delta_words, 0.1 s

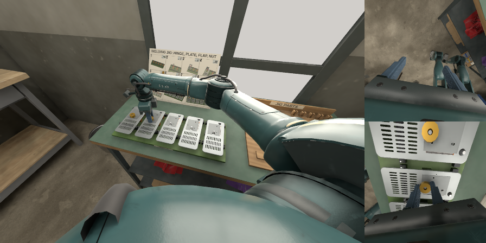R -160 429 442, 0 100 0, -4 0 100, 25. L -419 273 32, 0 100 0, 92 0 38, 94. Base. Head -25 46. Camera 482, 0 72 70, 100 0 0

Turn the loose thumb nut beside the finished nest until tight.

R right 0 tipaway 1 cw 30 close 12 B500500500
